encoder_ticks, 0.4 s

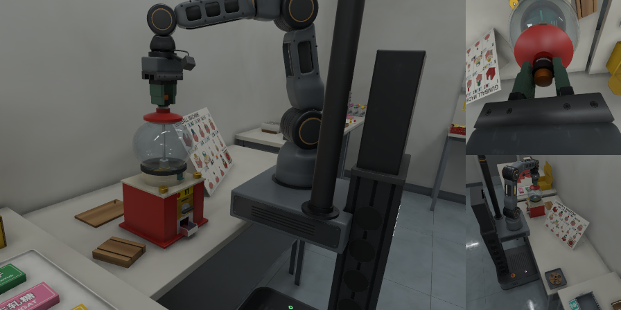R joints -43 5 99 0 75 42, 351 274 368, -1 0 -100, -1 100 0, 30. Torso joints 475. Base. Camera -221 855 464, 50 -82 -29, -85 -53 5
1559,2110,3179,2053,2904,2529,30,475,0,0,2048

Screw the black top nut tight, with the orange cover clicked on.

1557,2114,3174,2047,2908,3130,0,475,0,0,2048
